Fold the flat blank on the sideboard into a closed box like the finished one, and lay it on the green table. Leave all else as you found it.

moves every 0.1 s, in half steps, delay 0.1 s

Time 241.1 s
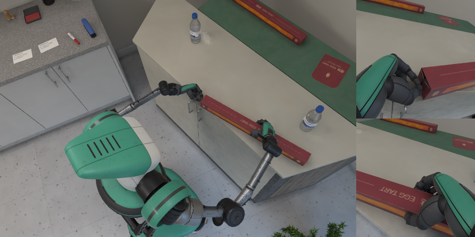C565 R565842391458585533555495584050t516517624i521582625m504581625r488581621l472583609e526820286 L499845438561566456441500419000t516461622i517449622m506456565r490459558l478459553e380836408

Rt495516498r501498500l500499500 L511500497t499504503i499493504m500501510r500501508l500502507
L520502494t499503503i499496503m500501510
L524502489t499500502i499498502
L522502488t500496500i500504500
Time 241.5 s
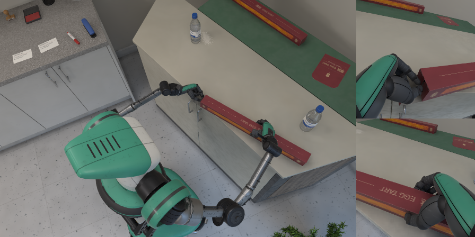C565 R565842391458585533555495584050t516517624i521582625m504581625r488581621l472582609e526820286 L501845438561566456441500419000t515463624i516445625m507457572r490460564l478461558e381836408

L517500492500498500500t500495500
L513502494t500496500
Lt500499499
Lt501495498i501507498m500500498r500500498l501500499
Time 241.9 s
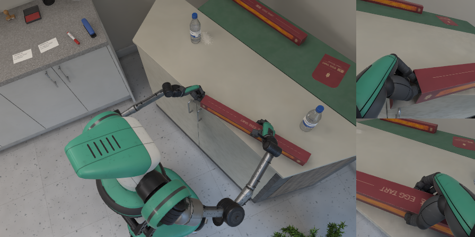C565 R565842391458585533555495584050t516517624i521582625m504581625r489581622l472582609e526820286 L504845436561566456442500419000t515460625i516448626m506457574r490460566l478461560e384837407

Lm500500497r500500497l501500497
Li501506498m500500497r500500497
Lm500500497r500500497l500500498
Li501505498m500500497l500499498
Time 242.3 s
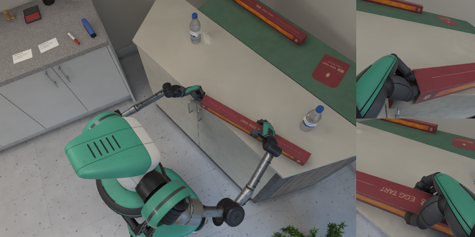C565 R565842391458585533555495584050t516517624i521582625m504581625r489581622l472582609e526820286 L504845436561566456442500419000t515461624i517450625m506456571r490460563l479461557e384837407

Lt500495499i500502499r500499499
Lm500500501l500500501
Li500501500r500500501
Lt501495499i500500501m500500502r500500502
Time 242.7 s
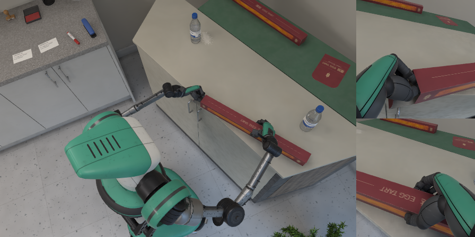C565 R565842391458585533555495584050t516517624i521582625m504581625r489581622l472582609e526820286 L504845436561566456442500419000t514462625i517451625m506457570r490459562l479460556e384837407

Lm500500502r500501502l500500502
Lt501493498i501505498m500500501l500500501
Lt501492498m500500499r500500499l500500499
Lt500495499i500502499m500500498
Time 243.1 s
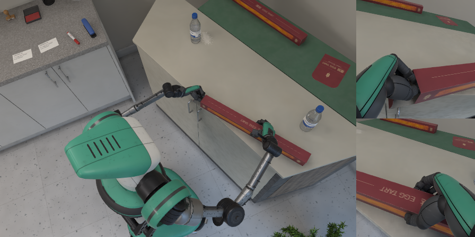C565 R565842391458585533555495584050t516517624i521582625m504581625r489581622l472582609e526820286 L504845436561566456442500419000t515461625i517451625m506456571r490460563l478460557e384837407

Lt501496499i500499500m499500500r499500500l501500500
Lt501496499m500500502r500500502l501500501
Lm500500503l500500502
Lr500500502
hold
L502500501i499499500m500500501l500500501
L494500506t500497499r500500501
L485500512i500498500
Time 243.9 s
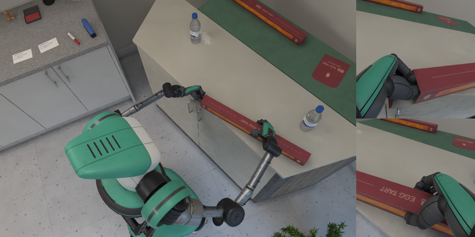C565 R565842391458585533555495584050t516517624i521582625m504581625r489581622l472582609e526820286 L504845436561566456442500419000t515461625i517450625m506457574r490460566l478461559e384837407

L478500517t500500499i499495501
L474496519t501507500i499487502
L456494525498502499500t501513499i499486500
L434496530495506497500t500513500i498481501
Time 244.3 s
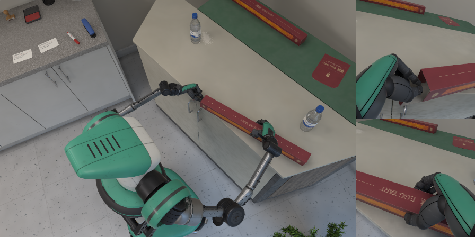C565 R565842391458585533555495584050t516517624i521581625m504581625r489581622l472582609e526820286 L498844440561565456441500419003t515468625i516442627m506457574r490460566l478460559e378835408

L417498531490510494500i499485499
L409500526486512492500i499493499
L421508510480518490500
L443516490477522488500
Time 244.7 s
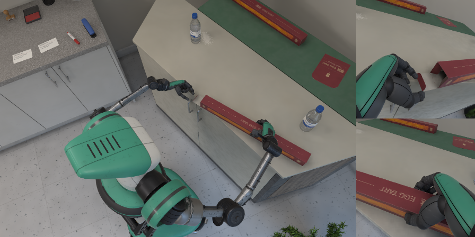C565 R565842391458585533555495584050t516517624i521582625m504581625r489581622l472582609e526820286 L480844444560558445434496425018t515476625i515430626m506457574r490460566l478460559e364830407

L460522477475526487500
L467524470473526486500
Rt497515497m501495499r500498499l500499500 L470524469473526486500
L471526468473526486500
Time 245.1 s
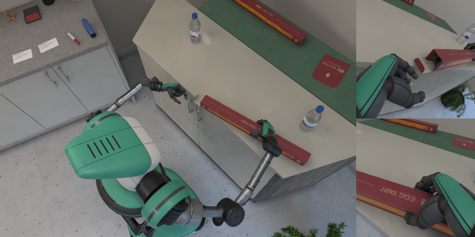C565 R565842391458585533555495584050t516517624i521581625m504581625r489581621l472582609e526820286 L472848437553540426421491439018t515476625i515430625m506457574r490460566l478460559e363833403

L471526468473526486500
L472526466473526486500
L476522471478522486500
L482518479483518489500
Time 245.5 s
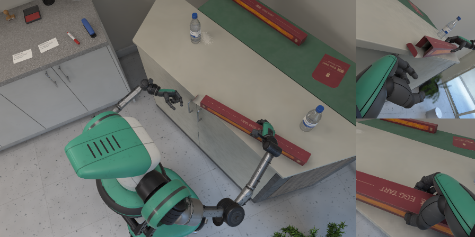C565 R565842391458585533555495584050t516516624i521581625m505581625r489581621l472581609e526820286 L465852430542521412411490455018t515476625i515430625m506457574r490460566l478460559e366836400

L490510489490510496500
L498504496496504500500
hold
hold
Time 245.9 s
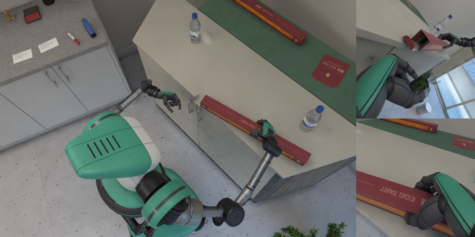C565 R565842391458585533555495584050t516517624i521581625m505581625r489581621l472581609e526820286 L463853428538516409409490460018t515476625i515430625m506457574r490460566l478460559e367836400

L510494504505494503500t500501500i500499500
L519488507510488506500t500507500i500493500
L529480511518480509500t500512500i500488500
L537474513521474511500t501515500i500485500
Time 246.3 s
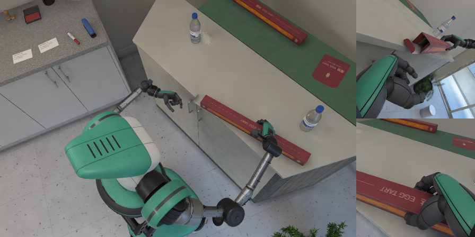C565 R565842391458585533555495584050t516516624i521581625m505581625r489581621l472581609e526820286 L466852429543521412412490454024t515480625i515426626m506457574r490460566l478460559e367836400

L539472513523470512500i500491500
L542472512523470512500
L542472512525470513500i500499500
L542470512525470513500e489488510
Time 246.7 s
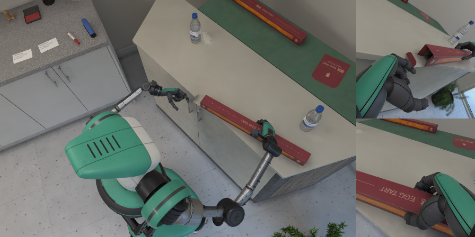C565 R565842391458585533555495584050t516516624i521581625m505581625r489581621l472581609e526820286 L475846433558541430426493434042t515493625i515414626m506457574r490460566l478460559e361833400

L541474509525472513500
L543478506523474512500
L540494499522482514500
L536510492520488517500
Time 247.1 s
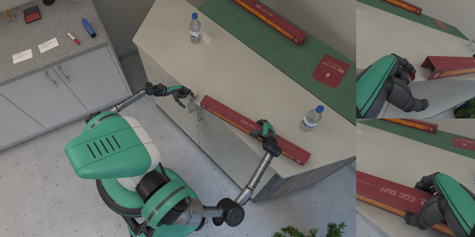C565 R565842391458585533555495584050t516517624i521581625m505581625r489581621l472581609e526820286 L484842435565557449439499421043t516493625i515414626m506457574r490460566l478460559e363832403

L524520491512494515500
L510520495506498509500
L499518502
L494516506
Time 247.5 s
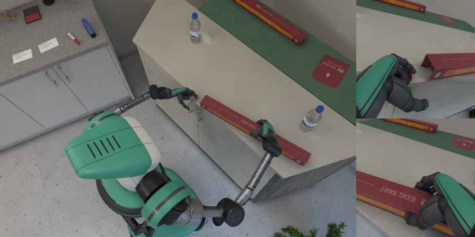C565 R565842391458585533555495584050t516516624i521581625m505581625r489581621l472581609e526820286 L486846434562564455441500419043t516493625i515414626m506457574r490460566l478460559e365833403

L489512510
L487510513
L485510512
L488510511
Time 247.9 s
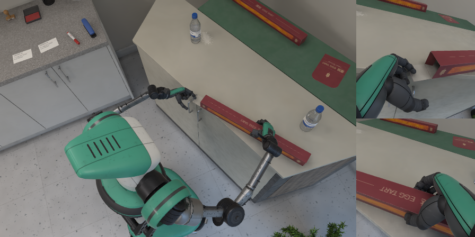C565 R565842391458585533555495584050t516516624i521581625m505581625r489581621l472581609e526820286 L484849436562564455441500419043t516493625i515414626m506457574r490460566l478460559e363832403

L492508509
L494506506
hold
L499504502
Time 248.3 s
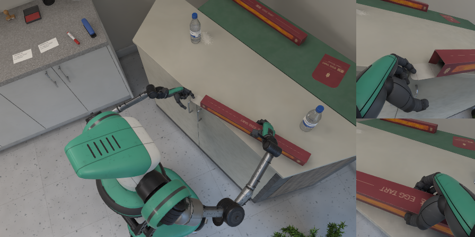C565 R565842391458585533555495584050t516517624i521581625m505581625r489581621l472581609e526820286 L482850437562564455441500419043t516493625i516414626m506457574r490460566l478460559e362832403

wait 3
Li498500500
L497496505
L492488509498500499500i498500499
L484480514494500494500
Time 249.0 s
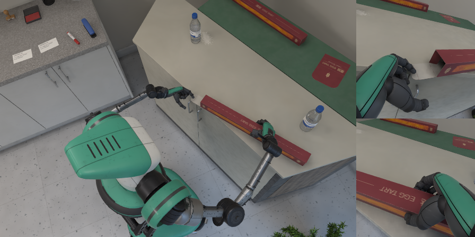C565 R565842391458585533555495584050t516516624i521581625m505581625r489581621l472581609e526820286 L481849438562564455441500419043t516493625i514414625m506457574r490460566l478460559e361831403

L479480515489502488500
L470488510482508484500i501500501
L467500501476516482500i501500501
L469510490473524483500
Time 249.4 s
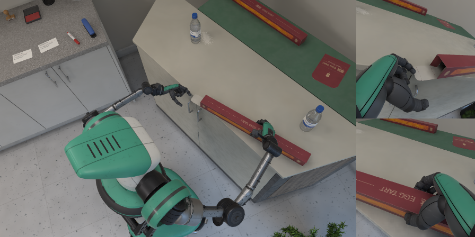C565 R565842391458585533555495584050t516517624i521581625m505581625r489581621l472581609e526820286 L475846439565552444436497423043t516493625i515414626m506457574r490460566l478460559e357829402

Rt498516498m499495499l500499500 L474520481473530486500
L474524477475534487500
L475524475475534487500
L474524474473534486500
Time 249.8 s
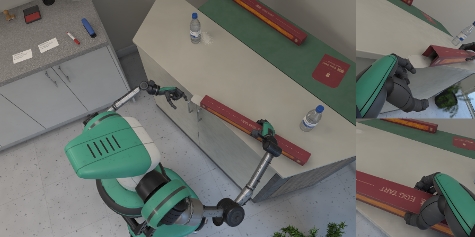C565 R565842391458585533555495584050t516516624i521581625m504581625r489581621l472580609e526820286 L469849434554534423420492441043t516493625i515414626m506457574r490460566l478460559e360832401

L475524475474532489500
L479520480479528492500
L488514485485520493500
L494508491492512495500
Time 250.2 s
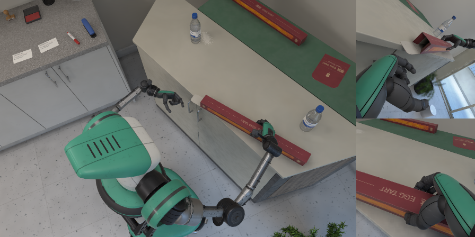C565 R565842391458585533554495584050t516516624i521581625m504581625r489581621l472580609e526820286 L464853429539518410409490459043t516493625i515414626m506457574r490460566l478460559e366835402

hold
hold
hold
L510498504509500501500t499496500i500504500
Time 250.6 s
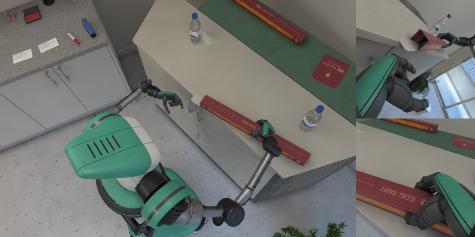C565 R565842391458585533554495584050t516517624i521581625m504581625r489581621l472580609e526820286 L463853428537516409408491461043t516493625i515414626m506457574r490460566l478460559e366835402

L516496508518498497500t499491500i500510500
L524492510529498495500t500490500i500510500
L530492512536498492500t500490500i500511500
L535488512541498490500t500491500i500506500
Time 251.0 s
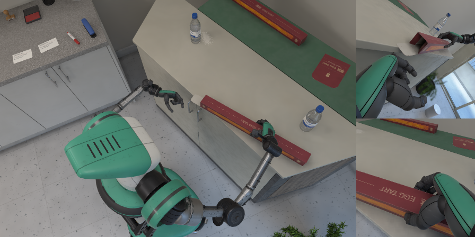C565 R565842391458585533554495584050t516517624i521581625m504581625r489581621l472580609e526820286 L466852430539528412409499459029t515484625i515423626m506457574r490460566l478460559e367835403

L535490512542496489500t500501500i500502500
L533490511542496489500t501493499i501512498m500500499r500500499l501500499
L532490513541496490500t500498500i500503500m500500501r499500500l501500500
L532490513541498490500t500493499i500506499m500499500r500500499
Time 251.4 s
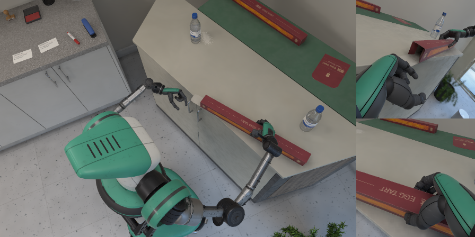C565 R565842391458585533554495584050t516517624i521581625m504581625r489581621l472580609e526820286 L474851433545552427411521461016t515477624i516434625m506457574r490460566l479460559e370835403

Rt497515497r499498500l500499500 L533492511541498490500t499500500i499496500m500500501r500500501
L535494512541496490500
L537494513540496489500t500501500
L539500520539498491500
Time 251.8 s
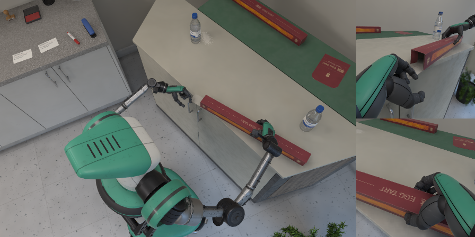C565 R565842391458585533554495584050t516516624i521581625m504581625r488581621l472580609e526820286 L481850436550567446414539468017t515476624i515431625m506457575r490460566l479461559e372836403

L542506526535498493500
L538510530525498494500
L530508531514498497500
L522504525
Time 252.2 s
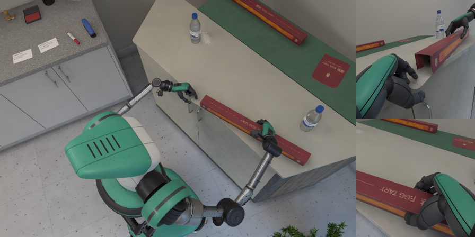C565 R565842391458585533554495584050t516516624i521581625m504581625r488581621l472580609e526820286 L489851442554574459416548475017t515476624i515430625m506457575r490460566l479461559e379837405

L514502518
Rt496516498l501499500
hold
L502500501
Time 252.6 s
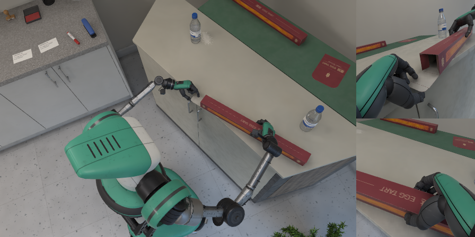C565 R565842391458585533555495584050t516516624i521581625m504581625r488581621l473580609e526820286 L490852445554574459416548475017t515476624i515430625m506457575r490460566l479461559e381837407

hold
L503500502499500502500
L507496500493500522500
L511492502485498543500
L512488503482496555500
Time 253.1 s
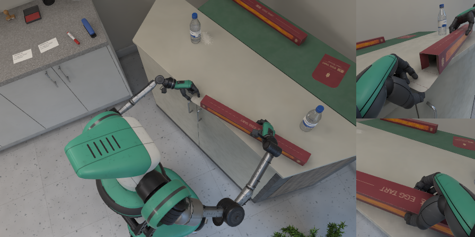C565 R565842391458585533555495584050t516516624i521581625m504581625r488581621l473580609e526820286 L491851445547577457412539474017t515476624i515430625m506457575r490460566l479461559e381835408

L512490503483496553500
L508494503490498536500
L502498501497500512500
L493506503505506484500
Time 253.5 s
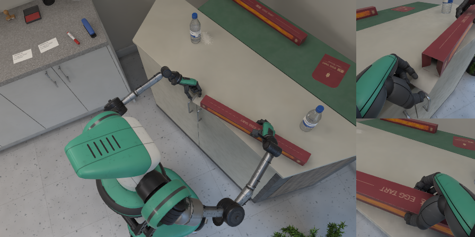C565 R565842391458585533554495584050t516516624i521581625m504581625r488581621l473580609e526820286 L492849445523584450405508469018t515476624i515430625m506457575r490460566l479461559e387827419

L488510504510510464500
L491508504509506470500
hold
hold
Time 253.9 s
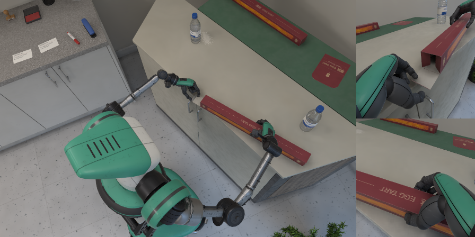C565 R565842391458585533555495584050t516516624i521581625m504581625r488581621l473580609e526820286 L490851445535581453407526474018t515476624i515430625m506457575r490460566l479461559e383830416

L503500502
hold
L501500498
L493498489
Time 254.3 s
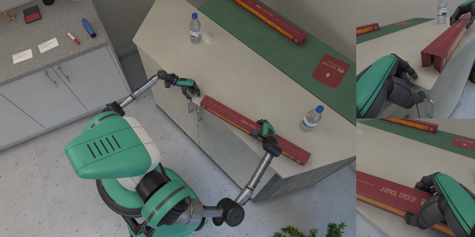C565 R565842391458585533554495584050t516516624i521581625m504581625r488581621l473580609e526820286 L490851445535581453407526474018t515476624i515430625m506457575r490460566l479461559e383830415

L485494479497500501500
L476490471488500500500
L471488468478500501500
L468490468468498502500
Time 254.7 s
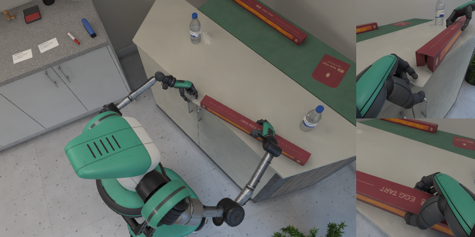C565 R565842391458585533554495584050t516516624i521581625m504581625r488581621l473580609e526820286 L485849439535578448407524472018t515476624i515430625m506457575r490460566l479461559e377831413

Rm501496500r501498500l499499500 L467494473461498502500
L466500479457498501500
L466508483457498501500
L463514487458498502500
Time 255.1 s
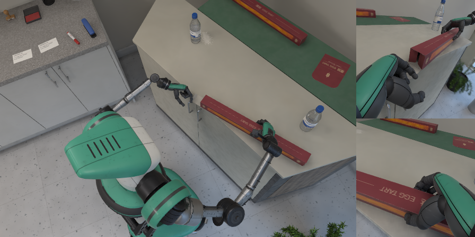C565 R565842391458585533555495584050t516516624i521581625m505581625r488581621l472580609e526820286 L478848434536560429407514465018t515476624i515430625m506457575r490460566l479461559e373832409

L462518488458498502500
L462520488458498502500
L464520490458498502500
L462520488458498502500
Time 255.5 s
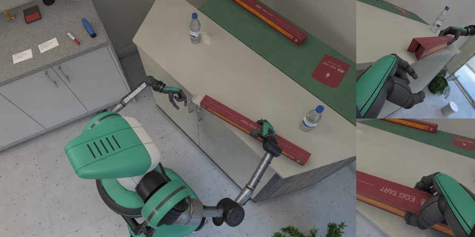C565 R565842391458585533555495584050t516516624i521581625m505581625r488581621l472580609e526820286 L471850431536541416408503462018t515476624i515430625m506457575r490460566l479461559e370834406

L465520488461498502500
L471516489468498502500
Rl501498500 L481510493477498502500
L492506497487500502500
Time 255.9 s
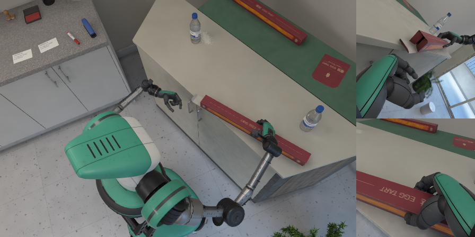C565 R565842391458585533555495584050t516516624i521581625m505581625r488581621l472580609e526820286 L464853428537518409409491461018t515476624i515430625m506457575r490460566l479461559e367836401

hold
hold
hold
Lt501500500i500499501
Lt520490500i500483501m499500509r500500502
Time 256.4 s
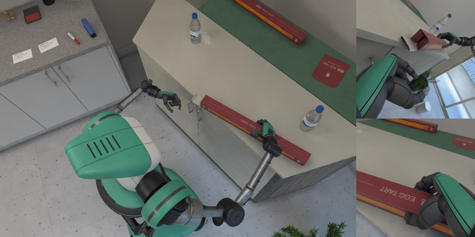C565 R565842391458585533555495584050t516516624i521581625m505581625r488581621l473579609e526820286 L463853428537516409408490461018t515476624i515430625m506457575r490460566l479461559e367836401

Lt544471490i502462495m498482539r499499520l500502508
Lt549452473i507445483m497433549r496468550l495489533
Lt528442459i510450476m499402521r493415541l486451543
Lt501449459i509468478m500412485r493400505l478424519
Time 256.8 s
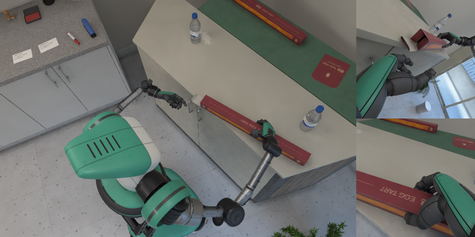C565 R565842391458585533555495584050t516516624i521581625m505581625r488581621l473579609e526820286 L463853428537516409408490461031t570429600i521373611m503393627r486425619l474447596e367836401

Lt487467474l486431491
Lt490486489i502493493m500486489l492464481
Lt493494497i501497497m500496496r500493493l502491493
L502500501498502499500i501498498r500497498l501497496
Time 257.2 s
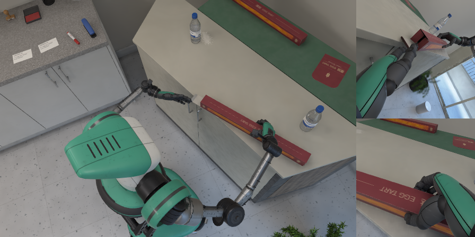C565 R565842391458585533555495584050t516516624i521581625m505581625r488581621l473579609e526820286 L463853428537516409408490461030t558397574i526357597m504348603r482357598l458380588e367836401

L504500505496508495500t497499501
L509498508493512493500t498500501
L516494508491510492500t500501500l500499499
L521486504494504491500t499500500
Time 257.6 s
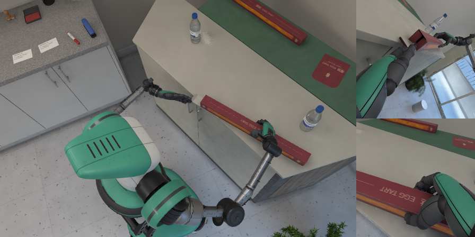C565 R565842391458585533555495584050t516516624i521581625m505581625r488581621l473579609e526820286 L464853429532512406406492467029t555396575i527357597m504347602r482355598l460378585e371836403

L520470503492500490500t501500500e510502506
Re500500496 L514458504491500488500
L511456505489500484500
L511460505487500480500t499500500
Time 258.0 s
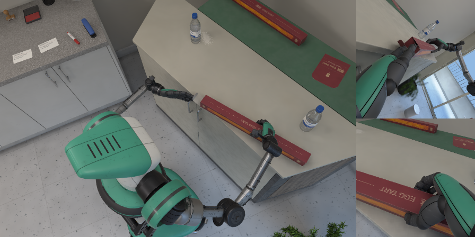C565 R565842391458585533555495584050t516516624i521581625m505581625r489580621l473579609e526819286 L467845430532502405405499468030t556396574i527357596m504347602r482355598l460377585e375837404

L511466505483500478500t500500499
L512470503483500478500t499500500
L513480498484500481500
L512488496488500485500
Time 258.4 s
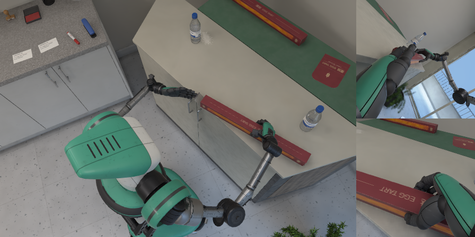C565 R565842391458585533555495584050t516516624i521581625m505581625r489580621l473579609e526819286 L469838430531487406406510468030t555396574i527357596m504347602r482355598l460377585e381839402

L510494495492498490500
L510496495
L511498493500500500500
Rm499495499 L514500492502502504500
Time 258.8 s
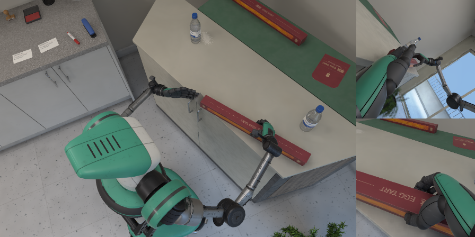C565 R565842391458585533555495584050t516516624i521581625m505581625r489580621l473579609e526819286 L471837429531482407407513467030t555396574i527357596m504347602r482355598l460377585e382840401

L514500492502500504500
L514502492502500504500
L512506491504500505500
L512508491
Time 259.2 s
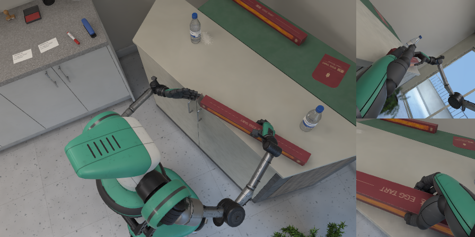C565 R565842391458585533554495584050t516516624i521581625m504581625r488580621l473579609e526819286 L474837427531485406406511467030t555396574i527357596m504347602r482355598l460377585e383840401

L510508495501500503500
L509508496
L508504498r501503503
L509502496498500499500
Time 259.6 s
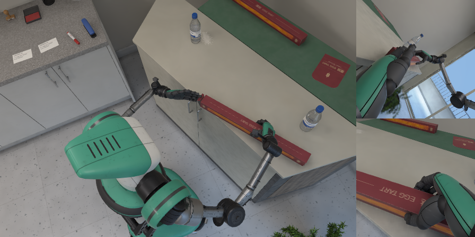C565 R565842391458585533554495584050t516516624i521581625m504581625r488580621l473579609e526819286 L475838426531486406406511467030t555396574i527357596m506347602r482355598l460377585e383841400

L510500495r500502501
L511498493m497500499r500499498
L511492493
L511488493
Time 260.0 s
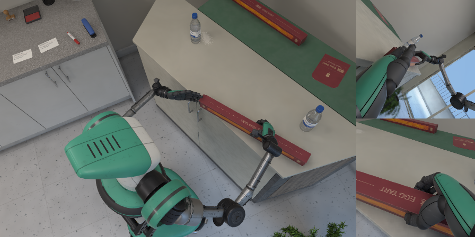C565 R565842391458585533554495584050t516516624i521581625m504581625r488580621l473579609e526819286 L477838425531485406406511467029t555396574i527357596m506347602r482355597l460377585e384841400

L510490495498500499500m497499499
L508496495m500499500
L507500497497500498500r500501501
hold
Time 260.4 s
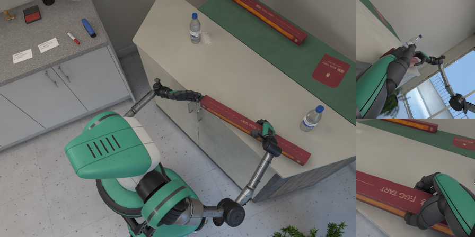C565 R565842391458585533554495584050t516516624i521581625m504581625r488580621l473579609e526819286 L478836424531484406406511467030t555396574i527357596m503346601r482355597l460377585e384841399

Lr500501502
L503500499r500500501
L498498503503502502500r500501501
L490500508506502506500
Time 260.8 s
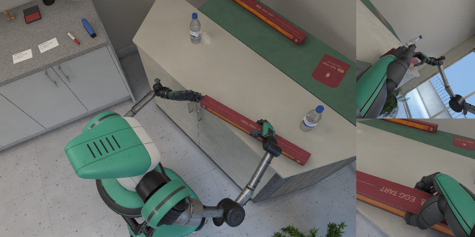C565 R565842391458585533555495584050t516516624i521581625m504581625r488580621l473579609e526819286 L478836424532483407407511466030t555396574i527357596m504346602r483355598l460377585e384842399

L482504514505502508500r499500500
L477508519505502508500r500499499
L485506512
hold
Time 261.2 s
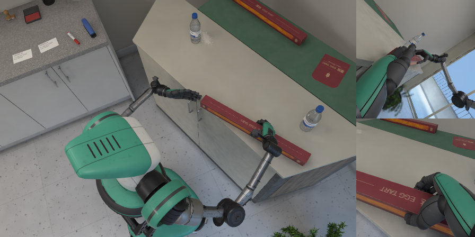C565 R565842391458585533554495584050t516516624i521581625m504581625r488580621l473579609e526819286 L474837426532489406406508467030t555396574i527357596m504346602r483355598l460377585e381840401

hold
R498510499 L493492503502500501500
R498504499 L482482503502498504500
R498492499 L467466503506494509500
